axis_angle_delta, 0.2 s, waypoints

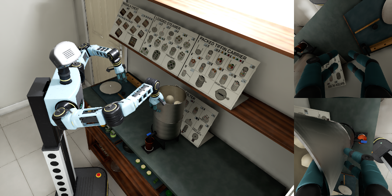R 602 -48 355, 26 16 -95, -80 -51 -31, 2, tips 18 -9 130, 19 9 131, -19 10 131, -19 -8 131. L 385 310 334, 30 0 -95, 0 100 0, 23, tips 18 20 131, 19 -19 131, -19 -20 131, -19 20 131. Base. Camera 383 -1148 1317, 10 78 -62, 99 -9 5

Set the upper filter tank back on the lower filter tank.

right position: 0.0 0.0 0.0; rotation: 0.37 -0.93 0.02 0.7; gripper: 2.2; thumb: 0.0 -1.5 0.1; index: 0.0 1.5 0.0; middle: 0.0 1.4 0.0; ring: 0.0 -1.6 0.0
left position: 0.0 0.0 0.0; gripper: 2.3; thumb: 0.0 0.0 0.0; index: 0.0 0.0 0.0; middle: 0.0 -0.1 0.0; ring: 0.0 0.0 0.0
base: 0.0 0.0 0.0
